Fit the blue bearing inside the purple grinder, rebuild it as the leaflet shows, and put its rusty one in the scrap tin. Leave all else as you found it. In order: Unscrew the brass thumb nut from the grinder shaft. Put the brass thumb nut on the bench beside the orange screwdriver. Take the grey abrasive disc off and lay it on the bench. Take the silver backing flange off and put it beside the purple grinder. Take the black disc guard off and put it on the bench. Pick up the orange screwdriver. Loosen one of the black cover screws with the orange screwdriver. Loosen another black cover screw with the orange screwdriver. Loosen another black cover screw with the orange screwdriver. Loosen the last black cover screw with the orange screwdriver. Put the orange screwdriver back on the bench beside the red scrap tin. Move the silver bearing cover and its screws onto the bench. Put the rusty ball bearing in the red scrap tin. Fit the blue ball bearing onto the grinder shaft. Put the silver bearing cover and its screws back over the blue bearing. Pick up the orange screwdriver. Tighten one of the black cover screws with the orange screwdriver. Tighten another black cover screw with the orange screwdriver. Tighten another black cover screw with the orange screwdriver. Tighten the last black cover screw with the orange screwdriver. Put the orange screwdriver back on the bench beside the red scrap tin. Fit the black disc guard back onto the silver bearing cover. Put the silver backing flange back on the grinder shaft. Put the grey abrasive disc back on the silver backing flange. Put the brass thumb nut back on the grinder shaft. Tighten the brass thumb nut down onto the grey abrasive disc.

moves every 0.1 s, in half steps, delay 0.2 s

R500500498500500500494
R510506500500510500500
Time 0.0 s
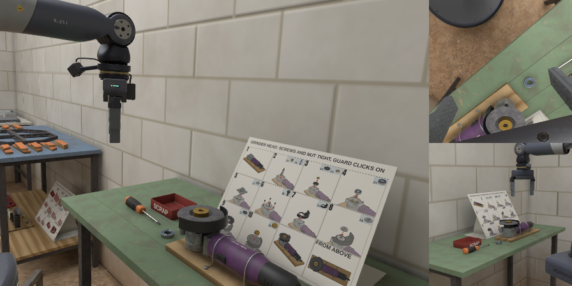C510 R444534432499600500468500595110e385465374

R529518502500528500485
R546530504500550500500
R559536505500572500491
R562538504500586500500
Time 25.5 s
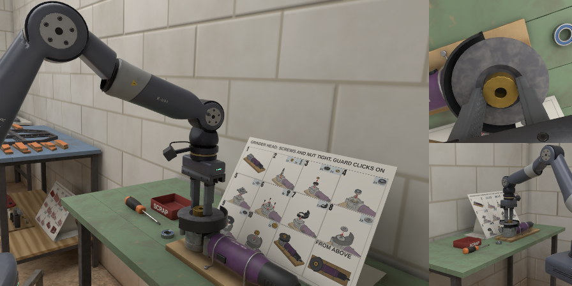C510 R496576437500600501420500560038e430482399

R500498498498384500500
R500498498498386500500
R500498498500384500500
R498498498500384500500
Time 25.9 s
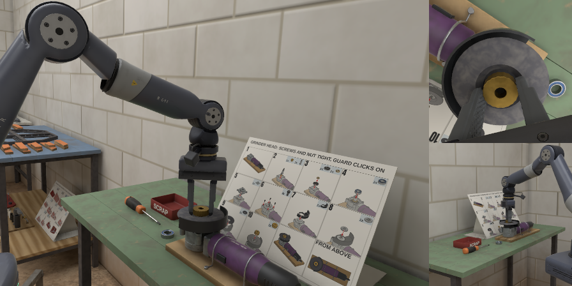C510 R496576437500600500403500477038e430482399

R498498498500386500500
R498498498500386500500
R500498498500384500500
R500498498500384498500
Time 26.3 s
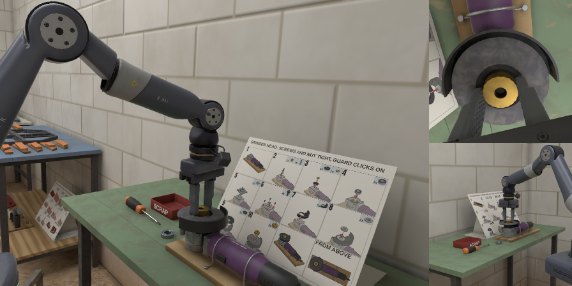C510 R496576437500600500465500406038e430482399

R500496498500392498500
R498494498500434500500
R498490498500476500500
hold
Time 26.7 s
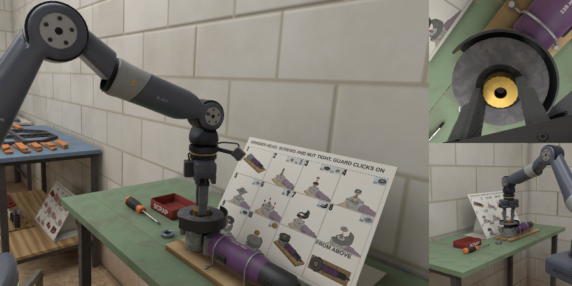C510 R496576437500600500527500404038e430482399

hold
hold
R500486498
R498474500500504500500
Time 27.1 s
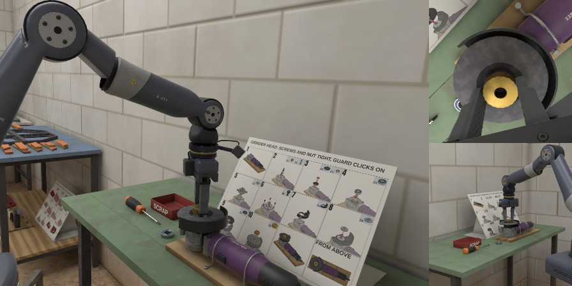C510 R496575437500600500528500404038e429482399

R489474507500524500500
R476482513500548500500
R455492529500568500500
R434500544502582500500
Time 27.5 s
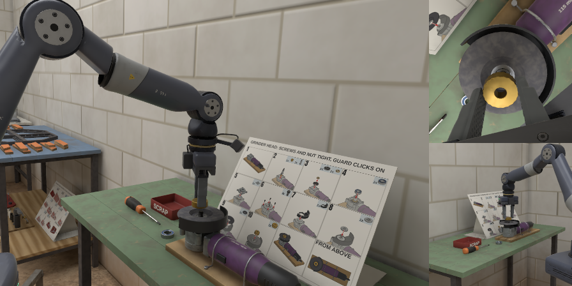C510 R494571439500600500509500400038e427480399

R422504552502588500500
R414508556502590502500
R415512558500588502500
R415516558500588502500
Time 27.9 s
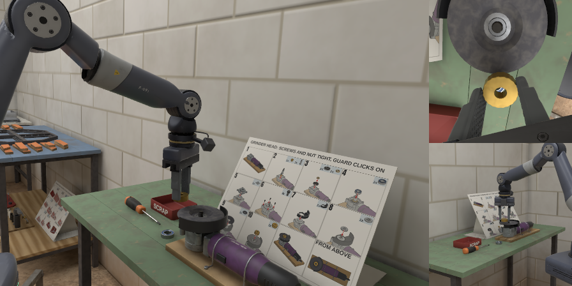C510 R475572451500600500441500419038e419477402

R416518556502584500500
R414522556502584500500
R418524555502582502500
R420528555502582502500
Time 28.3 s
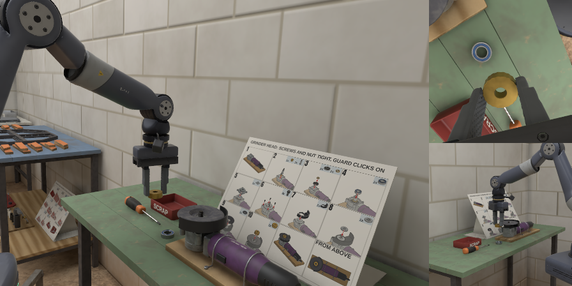C510 R460576462501600500407501463038e412477407

R420534553502584502500
R420540553502586502500
R427546547502584502500
R434554544502582502500
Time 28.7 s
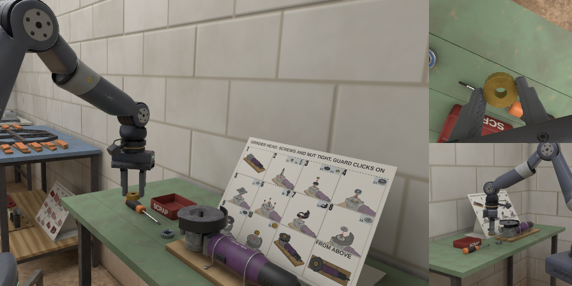C510 R442584474500600500403500524038e407479414

R454556531502570502500
R473552516500554502500
R487542507500532500500
R496534501500512500500
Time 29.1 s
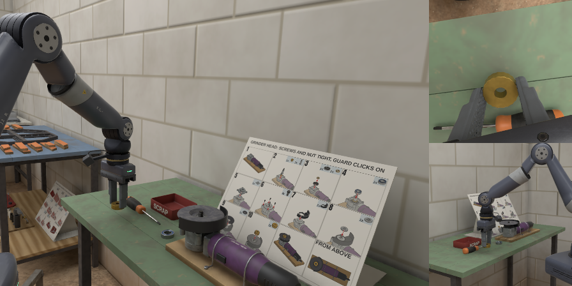C510 R432596482500600500428500570038e406484423

R500522498
R500514498
R500504498502500500500
hold
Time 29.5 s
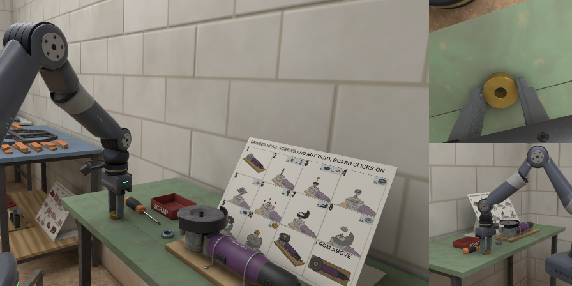C510 R431602482500600500432500573038e407486426

hold
R500498498
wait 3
R500498498500500500514
hold
hold
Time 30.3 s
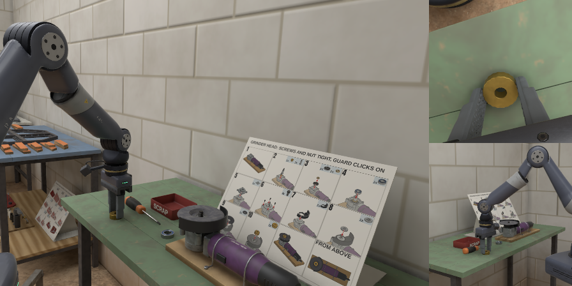C510 R431602482500600500432500573038e407486426

hold
hold
R500484498
R502466498
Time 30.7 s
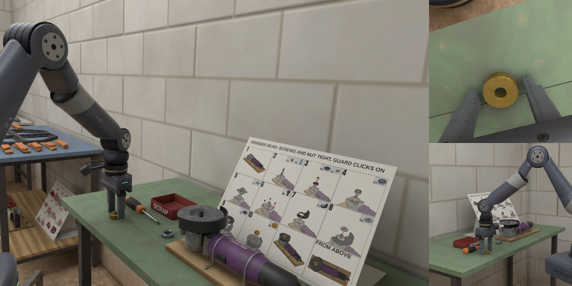C510 R431602482500600500432500573052e407486426

R508444492
R521430483500500500497
R541428470
R559440460
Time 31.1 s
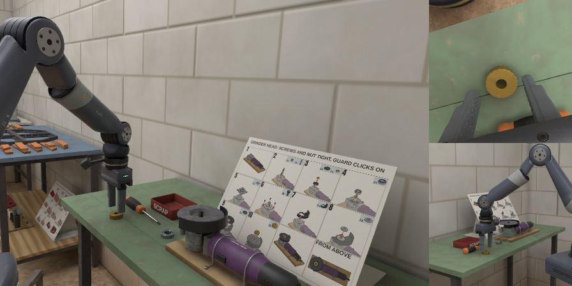C510 R433593481500600500432500573051e405481420

R573452451
R580462447500500500497
R584470444
R583476442
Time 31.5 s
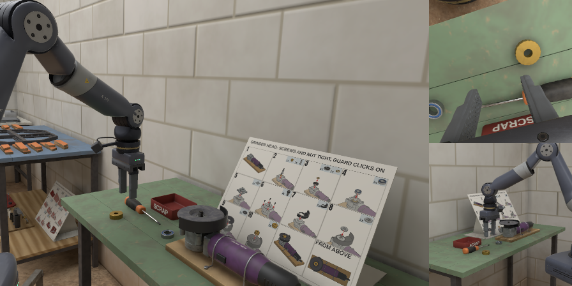C510 R448580471500600501432499573046e409477411

R585480442498500498500
R584482444
R585484442
R585486442
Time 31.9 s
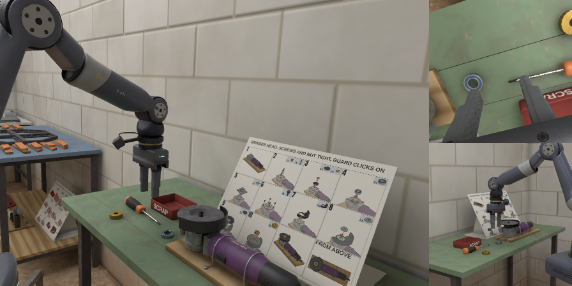C510 R464576461500600500432500573046e415477406

R578486446
R569486452
R551488464
R536492476
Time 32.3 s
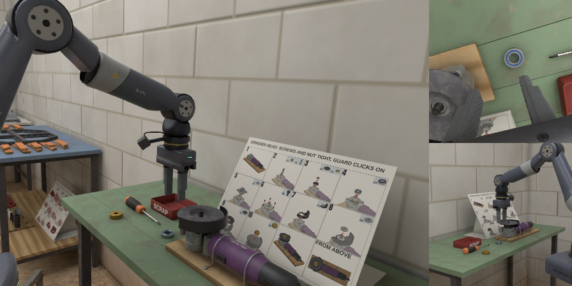C510 R484573448500600500432500573046e422479402

R519494485
R506496492
hold
hold
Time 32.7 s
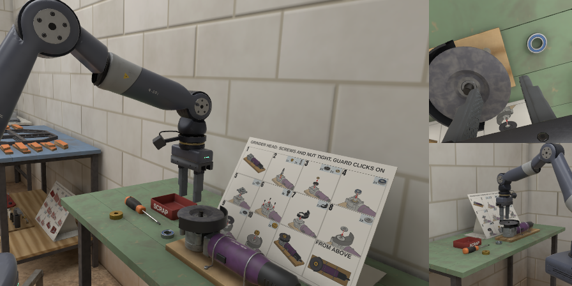C510 R489572445500600500432500573046e425480401

R498510498500500500494
R498520498
R500526498
R500524498
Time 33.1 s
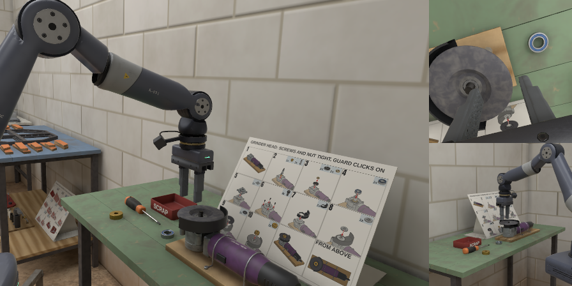C510 R489574445500600500432500573040e425481402

R500520498
R500514498
hold
R498500498
